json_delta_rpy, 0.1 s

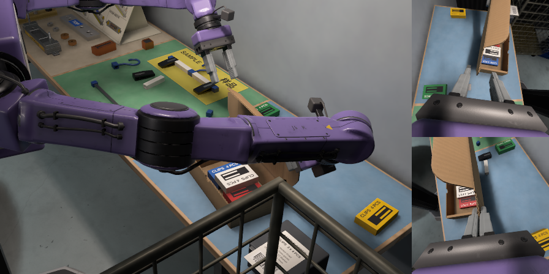R 618 -303 965, -7 64 -77, 99 10 0, 6. L 586 11 1017, 7 -64 -77, -99 -11 0, 44. Base. Camera 149 -969 1632, 29 74 -60, 93 -36 1

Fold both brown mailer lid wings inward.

{"right": {"grip": 0.06}, "left": {"position": {"x": 2.3, "y": -6.7, "z": -8.2}}}
